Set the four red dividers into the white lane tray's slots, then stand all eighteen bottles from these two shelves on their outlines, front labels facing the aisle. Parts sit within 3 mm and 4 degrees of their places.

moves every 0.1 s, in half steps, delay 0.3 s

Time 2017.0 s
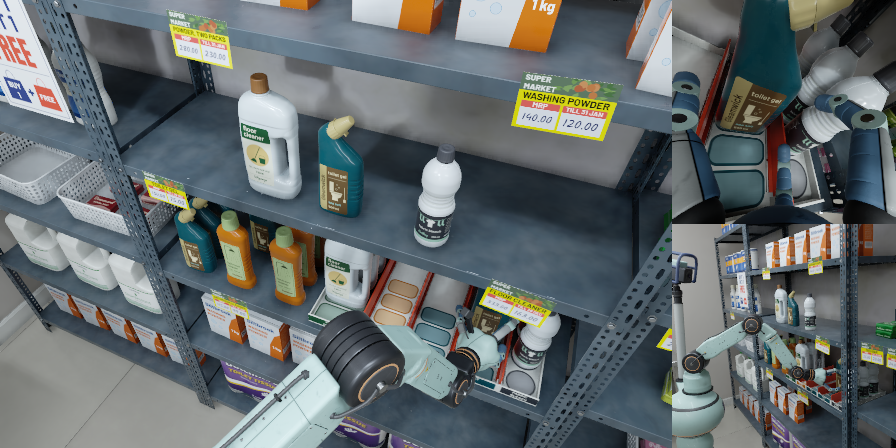C543 R590735416565530570575493434113t500402638i541523647m458524647e503648345

hold
R482488496
R462474494500498500500
R443460492
R427450490500498500500
R419444489500496500500
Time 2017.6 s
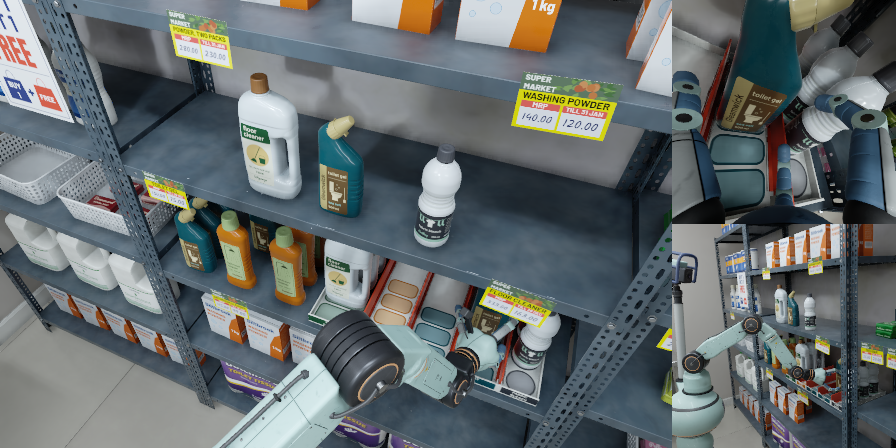C543 R589734415565530570575493434114t500401638i541523647m458524647e503647344

R417442487
R417442487502496500500
R417440487
R421438487502496502500
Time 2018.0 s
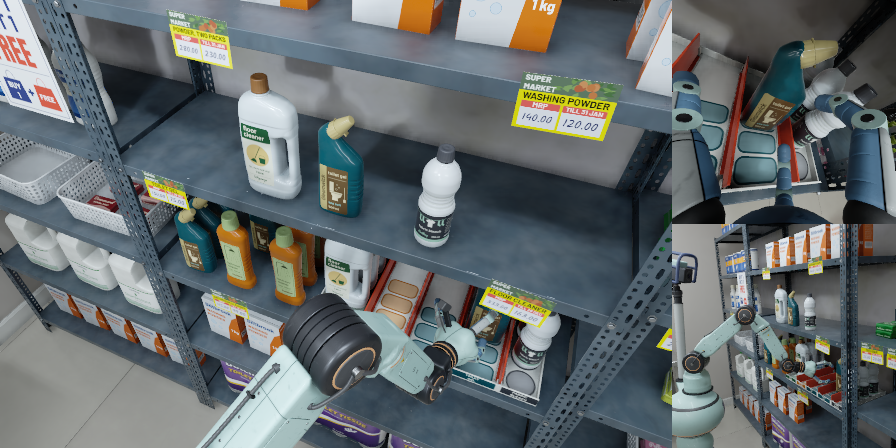C543 R573724413563530571576493436114t500401638i541523647m458524647e493634342

R421434485
R423434486502496500500
R423432486502496500500
R427434488
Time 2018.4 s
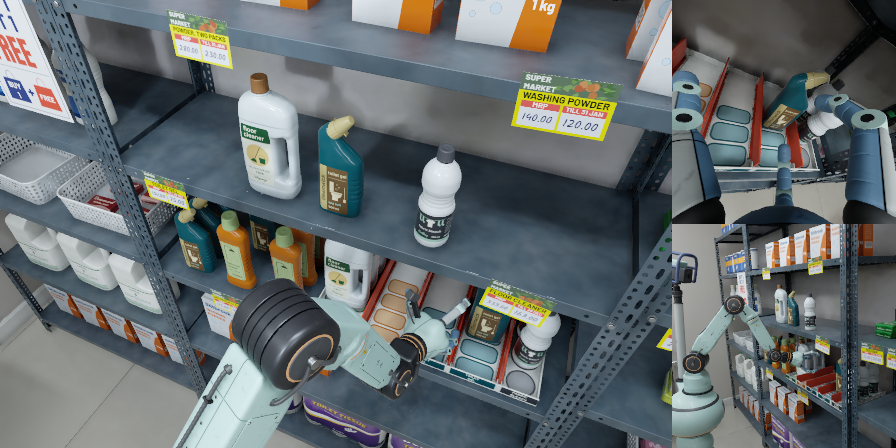C543 R555711410561529573578494437114t500401638i541523647m458524647e479620336

R429432488502496500500
R434434493
R442438498500496502500
R443432506500496502500
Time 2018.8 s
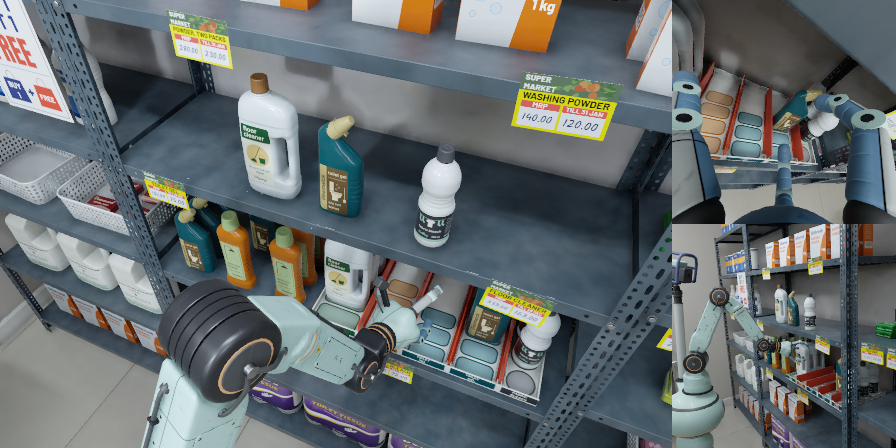C543 R538696407560529575579495439114t500401638i541523647m458524647e463608326

R441426510502496500500
R436424511502496500500
R436422511500496500500
R438418513500494500500
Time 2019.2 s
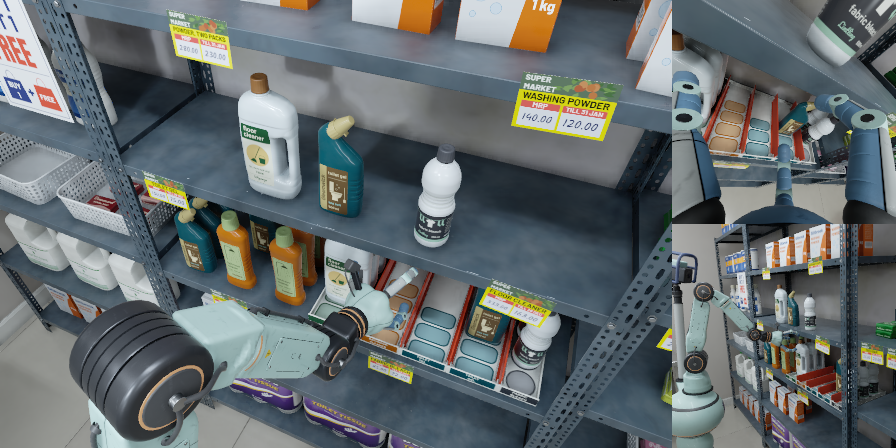C543 R524681406558529577581496441114t500401638i541523647m458524647e448602313

R440420516
R446426516502496500500
R452434519500494500500
R461442522500494500500
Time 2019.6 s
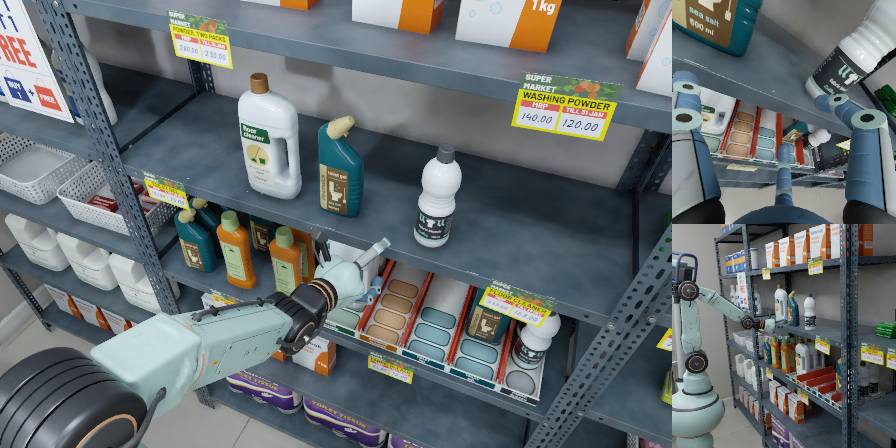C543 R510664409555528579582496443114t500401638i541523647m458524647e437600298

R467446525502496502500
R479458526504498502500
R489470525506498503500
R498484516
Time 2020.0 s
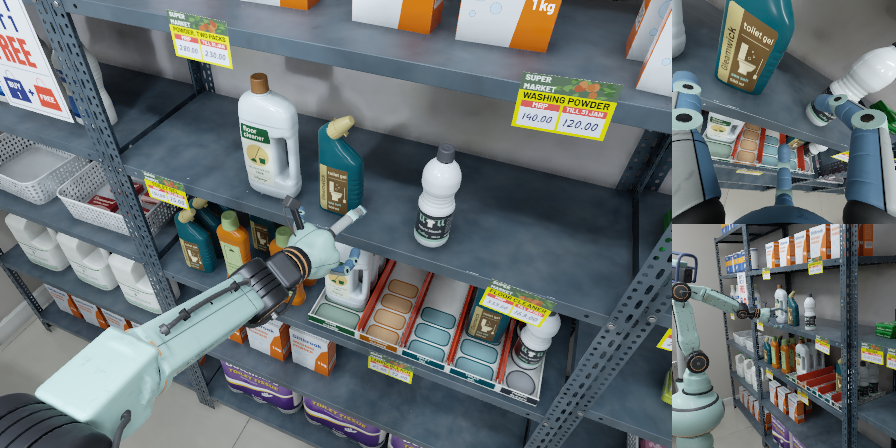C543 R499649413553527581584496446114t500401638i541523647m458524647e434600289

R499494506502500500500
hold
hold
Rt500497497i492495500m508495500
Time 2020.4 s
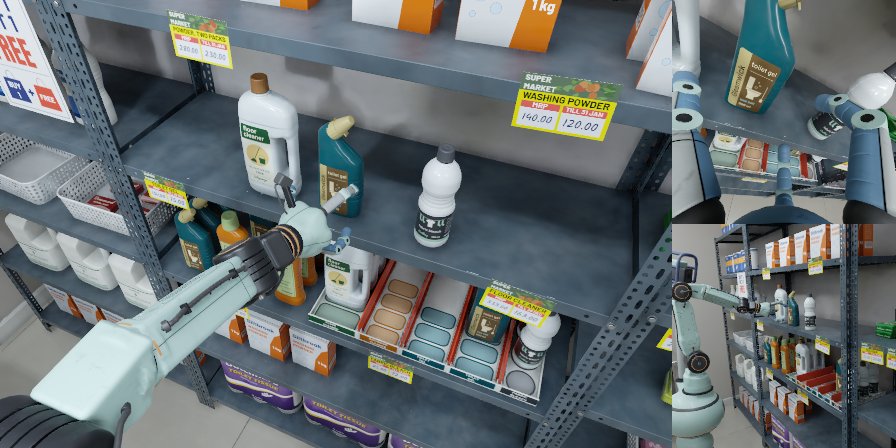C543 R496642418551526582585499447114t500401638i541523647m458524647e435600289

Rt500486487i488493501m513493501
Rt500486488i488493501m512493501
Rt500492492i488493500m512493500
Rt500500499i487493499m513492499
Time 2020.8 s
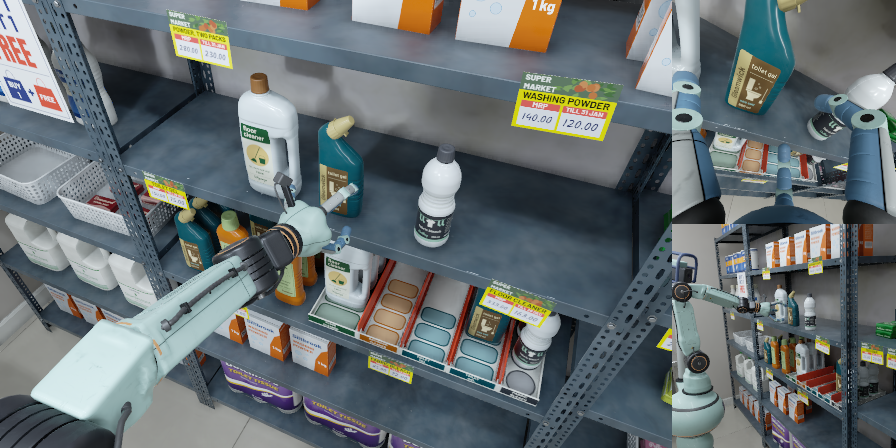C543 R496642418551526582585499447112t500400638i540523647m459524647e435600289

Ri490494499m511493499
hold
hold
hold
